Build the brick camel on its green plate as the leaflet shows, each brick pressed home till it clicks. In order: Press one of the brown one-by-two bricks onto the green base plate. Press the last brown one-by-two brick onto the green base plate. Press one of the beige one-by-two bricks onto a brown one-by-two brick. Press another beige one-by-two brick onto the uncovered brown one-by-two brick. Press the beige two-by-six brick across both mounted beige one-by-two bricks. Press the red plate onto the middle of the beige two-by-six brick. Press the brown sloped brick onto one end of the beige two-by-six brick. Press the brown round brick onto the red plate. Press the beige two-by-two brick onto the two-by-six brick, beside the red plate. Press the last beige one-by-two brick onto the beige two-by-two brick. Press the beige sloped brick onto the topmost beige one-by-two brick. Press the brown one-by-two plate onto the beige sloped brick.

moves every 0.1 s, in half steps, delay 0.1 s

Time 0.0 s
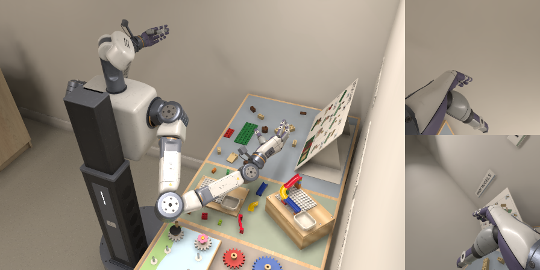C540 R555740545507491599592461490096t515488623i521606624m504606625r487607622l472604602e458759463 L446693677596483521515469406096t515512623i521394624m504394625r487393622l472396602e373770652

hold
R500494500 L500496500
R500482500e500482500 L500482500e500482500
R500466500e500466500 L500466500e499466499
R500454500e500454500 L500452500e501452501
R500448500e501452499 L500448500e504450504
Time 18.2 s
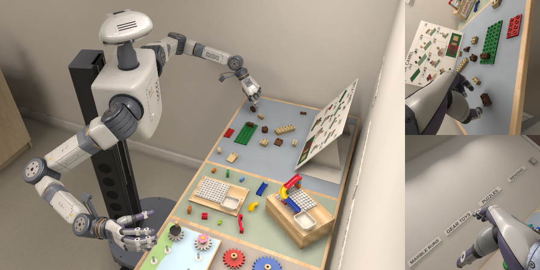C540 R452718416597491521516461409096t515488623i521606624m504606625r487607622l472604602e346737486 L551787653530595513460500592028t515482624i515424625m506456574r490459566l479461559e454722695

hold
hold
L499518499
L499536499t500495500i500504500
L499542499
L500532500i500504500
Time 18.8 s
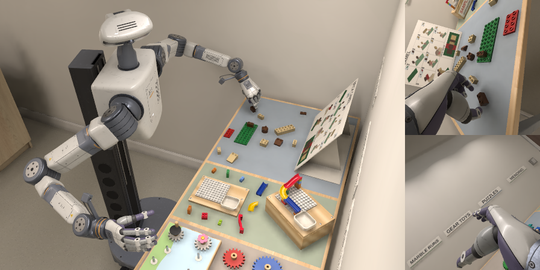C540 R452718416597491521516461409096t515488623i521606624m504606625r487607622l472604602e346737486 L551791653530594514460500592024t515480624i515426625m506456574r490459566l479461559e454726693

L500516500t500496500i500504500
Li500504500
Lt500497500i500504500
Lt500496500i500504500
L500500500t500501500i500501500
Lt500493498i501507498m500500499r500500499l500500499
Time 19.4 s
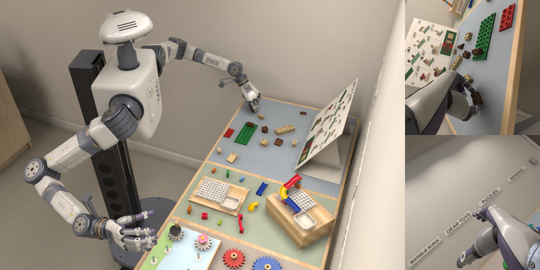C540 R452718416597491521516461409096t515488623i521606624m504606625r487607622l472604602e346737486 L551794653530594514460500592017t515475624i515431625m507456574r490459566l479461559e454727693

Lt501485496i502514496m500500497r500500497l500500497
Lt502480495i503518495
L500496500m500500497r500500497l501500497
L499478499i503518495m500500497r500500497
L497458492499498499500i502519494m500500497r500500497l501499498
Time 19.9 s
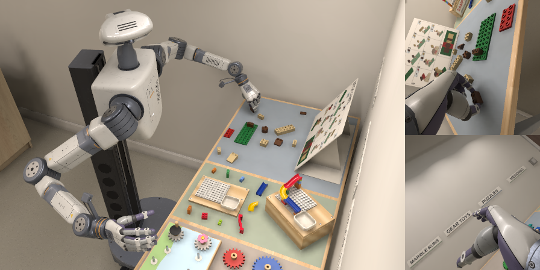C540 R452718416597491521516461409096t515488623i521606624m504606625r487607622l472604602e346737486 L550793653530594514460500592014t515473624i516432625m507456570r490460562l479461556e454726693

L490452465499486499500m500500497r500500497l500500498
L481462434500474500500
L475476414501468501500m500500497r500500497l500500498
L475484408500466500500
L475492408499464499500m500500497r500499498l500499498
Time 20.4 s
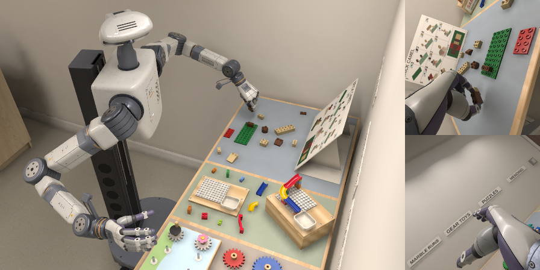C540 R452718416597491521516461409096t515488623i521606624m504606625r487607622l472604602e346737486 L545784636526594520441499581014t515473624i515433625m507456565r490460558l479460553e454724694

L476496410499464499500
L475502411500464500500
L476504410501464499500m500499499r499499499l500499499
L478508414501464499500
L479512418501468499500
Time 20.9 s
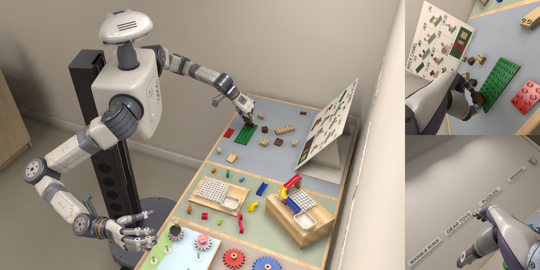C540 R452718416597491521516461409096t515488623i521606624m504606625r487607622l472604602e346737486 L539785613520594527418500558015t515473624i515433625m507455563r490458557l478459551e459750678

L481518431500472500500r500499499
L485520446500478500500
L491524469500488500500
L494524486
L497516497
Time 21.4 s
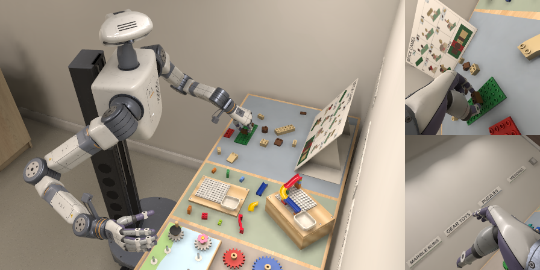C540 R452718416597491521516461409096t515488623i521606624m504606625r487607622l472604602e346737486 L535790601515594530410501544015t515473624i515433625m507455563r490457556l478458551e460762664

L500506500500500500500
hold
hold
L500502500501498499500
L503504500
hold
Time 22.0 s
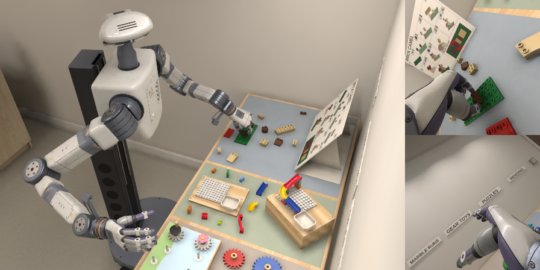C540 R452718416597491521516461409096t515488623i521606624m504606625r487607622l472604602e346737486 L535791601515594531410501543015t515473624i515433625m507455563r490457556l478458551e460763663

L500504500
L500504500
L500506500
L500508500
L500512500
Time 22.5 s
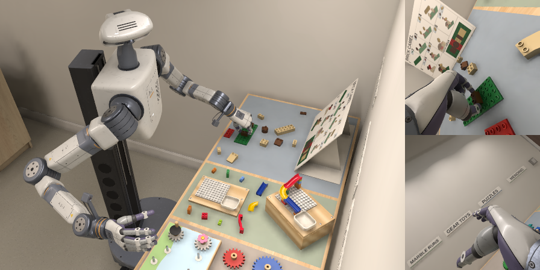C540 R452718416597491521516461409096t515488623i521606624m504606625r487607622l472604602e346737486 L535792601516594531410501543015t515473624i515433625m507455563r490457556l478458551e460763663

L500516500
L500520500
hold
L499514501t504481495i503518495r500499500
L499514501501500501500
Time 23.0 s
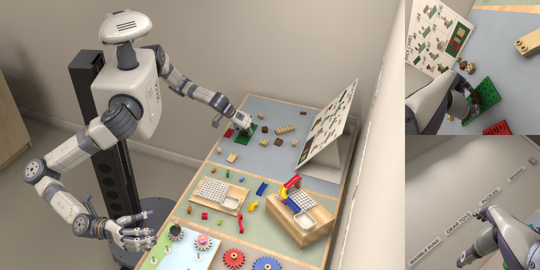C540 R452718416597491521516461409096t515488623i521606624m504606625r487607622l472604602e346737486 L535794601516594531410502543015t514473624i515433625m507455563r490457556l478458551e459763663

hold
hold
L500506500
L500500500t503486496i502514496
L500500500t501495499i501505499
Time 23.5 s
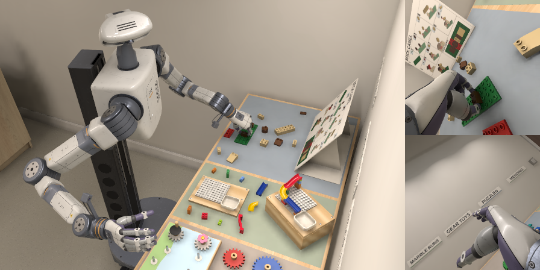C540 R452718416597491521516461409096t515488623i521606624m504606625r487607622l472604602e346737486 L535793601516594531410501543015t515473624i515432625m507455563r490457556l478458551e459763663

Lt500501500i500499500
Lt500503500i500497500
L500500500t500505500i500495500
hold
Lt500503500i500498500m500501503r500501502l500501501
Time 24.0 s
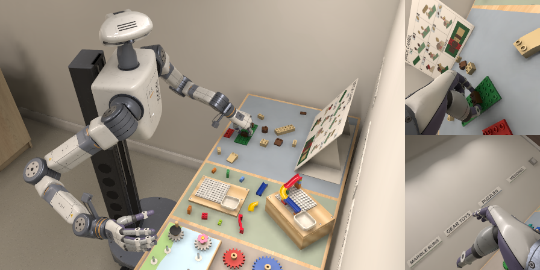C540 R452718416597491521516461409096t515488623i521606624m504606625r487607622l472604602e346737486 L535793601516594531410501543023t515478624i515427625m507455563r490457556l478458551e459763663

Lt500502500m500501507r500500504l500502505
Li500499500m500502507r500501504l500501504
Lm500500506l501502504
L501494501t501503500i500497500m500500504r500503504l501501504
L503474506500502500500m500500503r500502504l501500504
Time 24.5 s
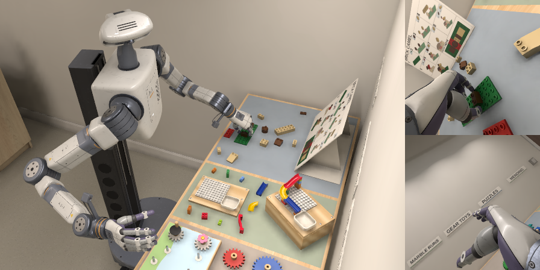C540 R452718416597491521516461409096t515488623i521606624m504606625r487607622l472604602e346737486 L535793601516594531410501543025t515481624i515425625m507456572r490459561l479461556e459763663

L509454514500506500500t500502500r500501504
L526450539500514500500
L543456567499522501500r500500502l500500501
L553470583500526503500
L559482588499530501500
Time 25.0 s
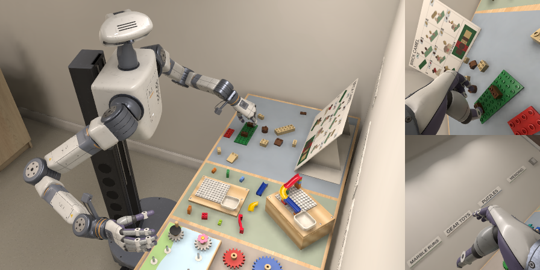C540 R452718416597491521516461409096t515488623i521606624m504606625r487607622l472604602e346737486 L543782613519594529417500556028t515483624i515424625m507457574r490460566l479461560e462752675

L558494587499530501500
L555502584499528501500
L549510576500524500500
L542516563500520500500
L527524541500514500500
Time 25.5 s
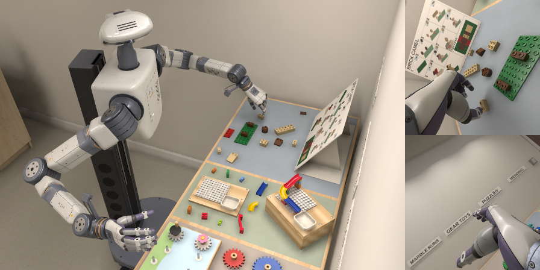C540 R452718416597491521516461409096t515488623i521606624m504606625r487607622l472604602e346737486 L557783633524594523432499574028t515483624i515424625m507457574r490460566l479461560e462737686

L514528522500508500500
L503520508500504500500
L500508503
hold
hold
L500520497
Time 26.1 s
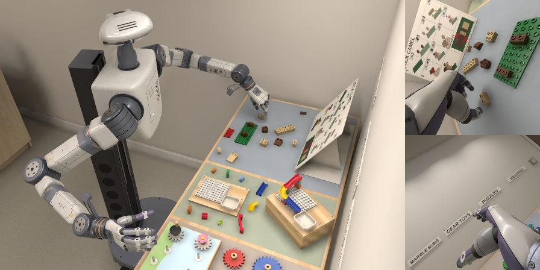C540 R452718416597491521516461409096t515488623i521606624m504606625r487607622l472604602e346737486 L559787636525594522435499576028t515483624i515424625m507457574r490460566l479461560e462737686

L500536497497502500500t500495500i500504500
L500540500
L499530501500500500500i500504500
L499518499t500496500i500504500
Li500504500
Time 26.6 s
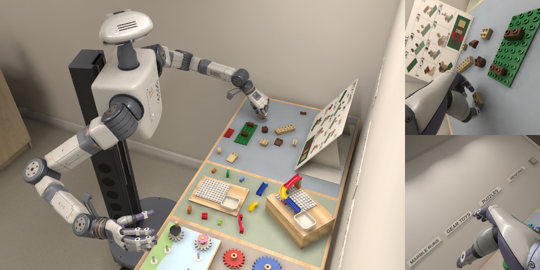C540 R452718416597491521516461409096t515488623i521606624m504606625r487607622l472604602e346737486 L559795636525594521436500577021t515478624i515428625m507457574r490460566l479461560e462740684

Lt500497500i500504500
Lt500497500i500504500
Lt500499500i500501500
Lt501494499i501506499r500500499l500500499
Lt501486497i502513497m500500497r500500497l500500497
Lt502481494i503519494l501500497
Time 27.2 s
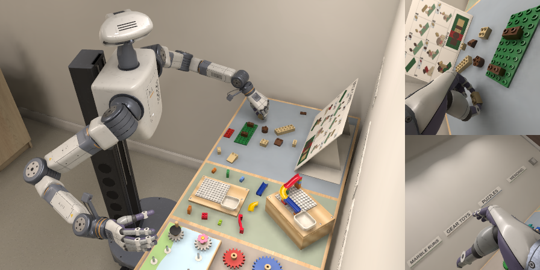C540 R452718416597491521516461409096t515488623i521606624m504606625r487607622l472604602e346737486 L559795636525594522436500577015t515474624i516432625m507457573r490460565l479461558e462740684

L500496500i502518494m500500497r500500497
L500474500t501481495i502520494m500500497r500500497l501499498
L496450496500496500500i502519494m500500497r500500497l500500498
L480438478500484500500m500500497r500500497l500500498
L464442457500472500500t502480494m500500497r500500497l500500498
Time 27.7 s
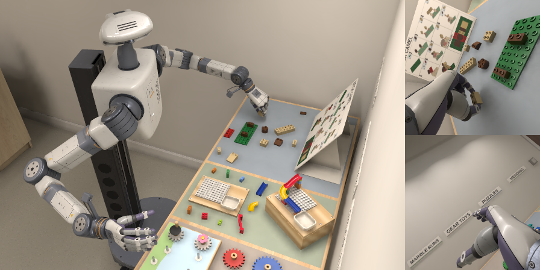C540 R452718416597491521516461409096t515488623i521606624m504606625r487607622l472604602e346737486 L558786634525594523432500574014t515474624i515433625m507457568r490460560l479460555e462738686

L454460444500464500500
L451482441500462500500m500500497r500499498l500499498
L456504445500464500500
L461518451501468499500
L476526468501480499500m500499499r499499499l500499499
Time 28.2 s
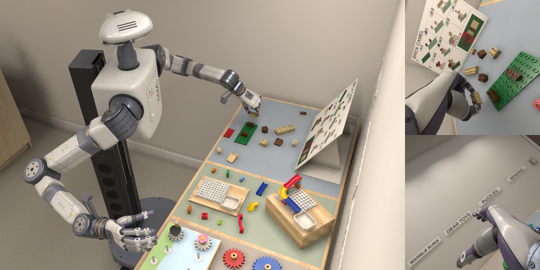C540 R452718416597491521516461409096t515488623i521606624m504606625r487607622l472604602e346737486 L546783620517594529413500549014t515474624i515433625m507457564r491459558l479459552e461749678

L489526486500492500500
L497518497
Lm500499499r500499499
L500500500500500500500
L500500500
hold
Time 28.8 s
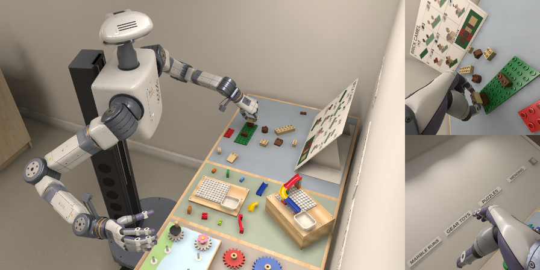C540 R452718416597491521516461409096t515488623i521606624m504606625r487607622l472604602e346737486 L544786619516594530411501545015t515474624i515433625m507455562r490458556l478458551e460751676

L500504500501498499500
L499508499
L499508499501498499500
L501508499
L500510500
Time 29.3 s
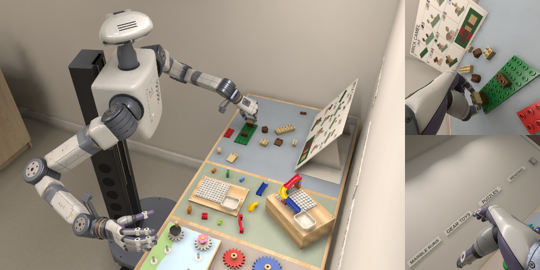C540 R452718416597491521516461409096t515488623i521606624m504606625r487607622l472604602e346737486 L544788618516594531410501544015t515474624i515433625m507455562r490458556l478458551e459753675

L500512500
L500516500
L500520500
hold
hold
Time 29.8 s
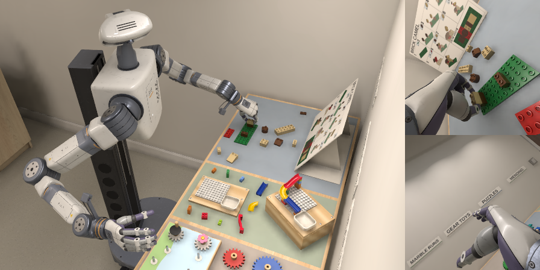C540 R452718416597491521516461409096t515488623i521606624m504606625r487607622l472604602e346737486 L544789618517593531410502544015t514474624i515433625m507455562r490458556l478458551e459753675

hold
L499508501t505480495r500499499l500500499
L499500501t503485496i502514496
L500500500t501495499i501505499r499500500l500500501
L500500500t499501500i500499500r500501501l500500501
Lt499503500i500497500
Lt500505500i500496500
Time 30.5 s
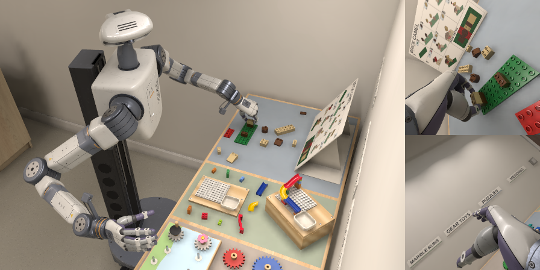C540 R452718416597491521516461409096t515488623i521606624m504606625r487607622l472604602e346737486 L544789618516594531410501544018t514475624i515431625m507455562r490458556l478458552e459753675

Lt500504500i500497500
Lm500501502r500500502l501500501
Lt501502500i500498500m500501507l501502503
Lm500501508r500501506l501503504
L500498500m499501507r500501504l500501505
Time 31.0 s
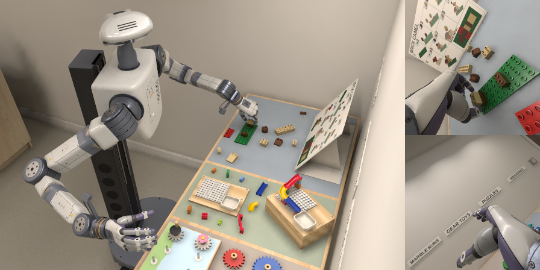C540 R452718416597491521516461409096t515488623i521606624m504606625r487607622l472604602e346737486 L544789618516594531410501544024t514480624i515427625m507456567r490458559l478460554e459753675

L501494499t500502500i500497500m499500505r500500502l500500503
L506472497500504500500t500502500r500500502l500500503
L511452491500512500500m500500502
L524452481500524500500r500500502
L536464474500532500500r500500502l501500501
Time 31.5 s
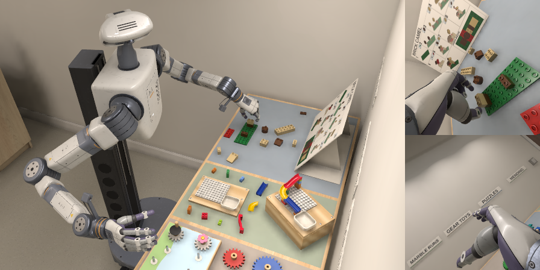C540 R452718416597491521516461409096t515488623i521606624m504606625r487607622l472604602e346737486 L545783618518594531412501547027t514482624i515424625m506456573r490459563l478461559e461751676

L542476471500538500500
L542484471500538500500
L542488471500538500500r500501501
L541490470500538500500
L543492470500540500500
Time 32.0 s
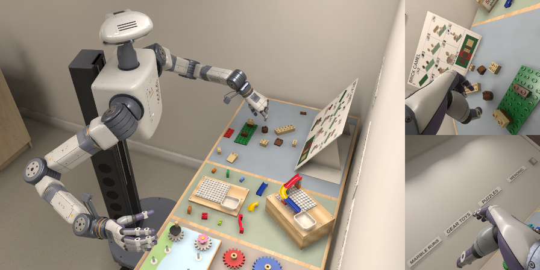C540 R452718416597491521516461409096t515488623i521606624m504606625r487607622l472604602e346737486 L557777609527593523434500575027t514482624i515424625m506457574r490460566l479461559e474746674

L542496471500540500500
L542498471500538500500
L541500470500538500500
L542502471500538500500
L542502471499538499500
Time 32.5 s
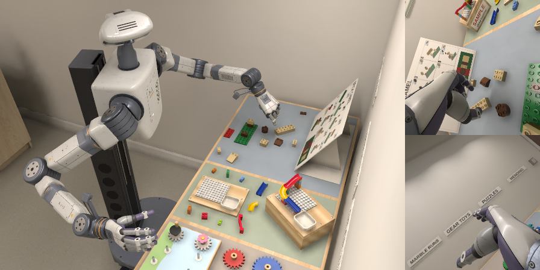C540 R452718416597491521516461409096t515488623i521606624m504606625r487607622l472604602e346737486 L568776601533593513465500594027t514482624i515424625m506457574r490460566l479461559e484744667

L542504471499540499500
L542506471500540500500
L542510471501538499500
L545510471501538499500
L545514471501538499500
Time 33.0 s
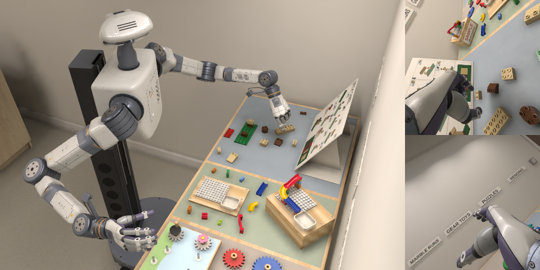C540 R452718416597491521516461409096t515488623i521606624m504606625r487607622l472604602e346737486 L580778593536593500499500600027t514482624i515424625m506457574r490460566l479461559e497742654

L543516470501538499500
L542524471500538500500
L541528473500536500500
L528534480501526499500
L515534490501516499500
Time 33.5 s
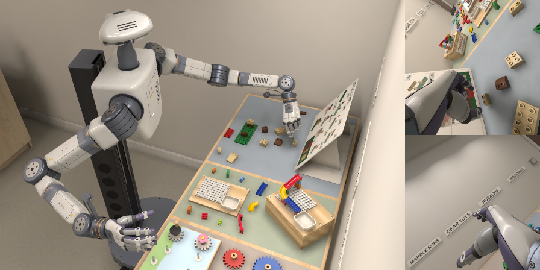C540 R452718416597491521516461409096t515488623i521606624m504606625r487607622l472604602e346737486 L591783584534593488532500595027t514482624i515424625m506457574r490460566l479461559e509735634

L506524500
hold
hold
hold
L500520500
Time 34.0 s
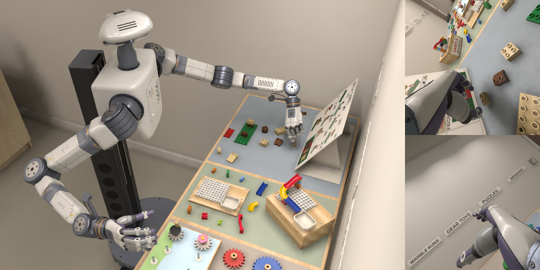C540 R452718416597491521516461409096t515488623i521606624m504606625r487607622l472604602e346737486 L592787584534593487537500593027t514482624i515424625m506457574r490460566l479461559e510734631

L500538500t501495500i500504500
L500540500
L500528500i500504500
L500514500t500497500i500504500
Lt500497500i500504500
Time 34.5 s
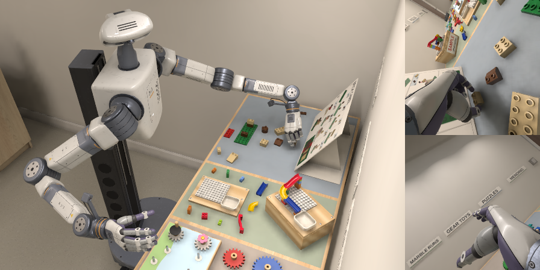C540 R452718416597491521516461409096t515488623i521606624m504606625r487607622l472604602e346737486 L592795584534593487537500593020t515477624i515428625m506457574r490460566l479461559e510735628

L500500500i500504500
Lt500497500i500504500
Lt500497500i500504500
Lt500498500
Lt500491498i501510498m500500498r500499498l500500498
Lt501483496i502517495m500500497r500500497
L500496500t502481495i503518494m500500497r500500497l501500497
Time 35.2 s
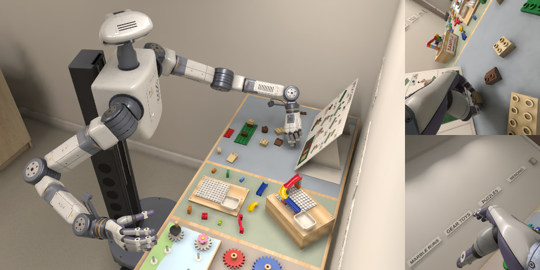C540 R452718416597491521516461409096t515488623i521606624m504606625r487607622l472604602e346737486 L592795584534593487536500593016t515475624i515432626m506457573r490460565l479461559e510735628

L497474500t502480494i503520494m500500497r500500497
L493452501500494500500m500500497r500500497l501499497
L477448509500482500500t502480494i502519494m500500497r500500497
L461458512500470500500m500500497r500500497l500500498
L449472515499464499500m500500497r500500497l500500498
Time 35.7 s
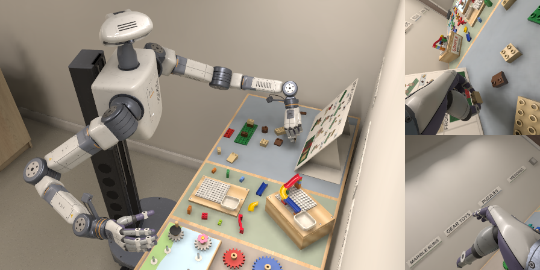C540 R452718416597491521516461409096t515488623i521606624m504606625r487607622l472604602e346737486 L589786585535593491528499596014t515474624i515433625m506457568r491460560l479460554e505740640

L448478513499462499500
L448484513499460501500m500500497r499499498l500499498
L448488511499460501500
L446490512500460500500
L446492512500460500500m500498499r500499499l500499499
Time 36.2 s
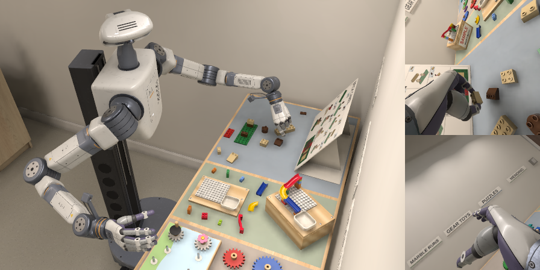C540 R452718416597491521516461409096t515488623i521606624m504606625r487607622l472604602e346737486 L575781589537593503493499600014t515474624i515433625m506457564r490459557l479459552e491746658

L448494513499460501500
L449496512499460501500
L451498513500460500500r500498499
L448498513500460500500
L448500513500460500500
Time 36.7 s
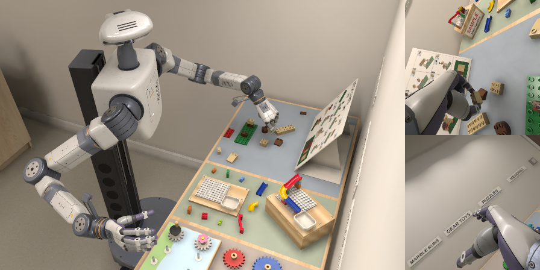C540 R452718416597491521516461409096t515488623i521606624m504606625r487607622l472604602e346737486 L561780593533593516458500591015t515474624i515433625m506455563r490458556l478458551e480749666

L451500513500460500500
L451504513500460500500
L449504515499460501500
L449506515500460503500
L449508515501460501500
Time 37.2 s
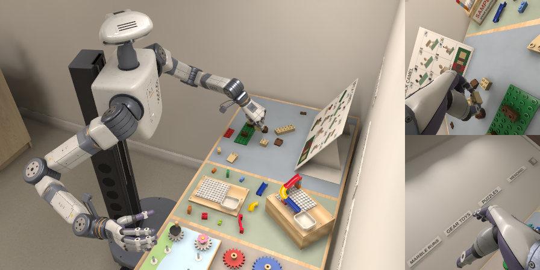C540 R452718416597491521516461409096t515488623i521606624m504606625r487607622l472604602e346737486 L548780597526593526428500570015t515474624i515433625m506455563r490457556l478458551e471755667

L451512513501460501500e476522490
L452516512501462501500
L466522509500472500500
L482526504500484500500
L492520503
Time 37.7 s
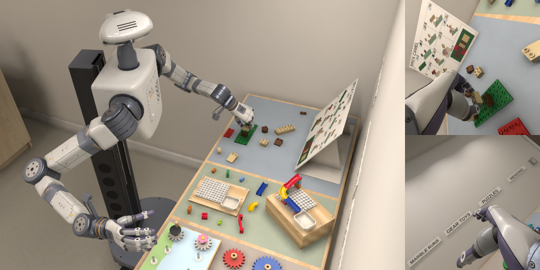C540 R452718416597491521516461409096t515488623i521606624m504606625r487607622l472604602e346737486 L536785601516593532411500545015t515474624i515433625m506455563r490457556l478458551e464760664

hold
hold
hold
L500502497503502500500
L500502494504502499500
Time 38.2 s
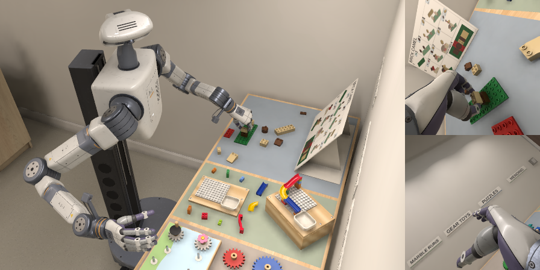C540 R452718416597491521516461409096t515488623i521606624m504606625r487607622l472604602e346737486 L535786601516593533410499544015t515474624i515433625m506455563r490457556l478458551e464761664

L500504497
hold
L500504500
L500506500
L500510500
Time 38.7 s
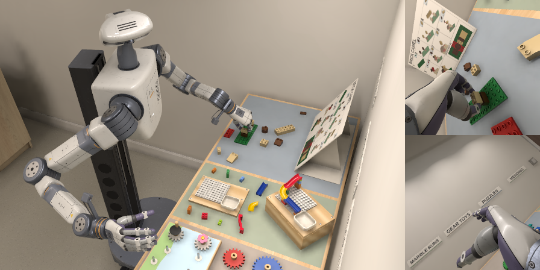C540 R452718416597491521516461409096t515488623i521606624m504606625r487607622l472604602e346737486 L535788600516593534410499544015t515474624i515433625m506455563r490457556l478458551e464761664

L500510500
L500516500
L500520500
hold
hold
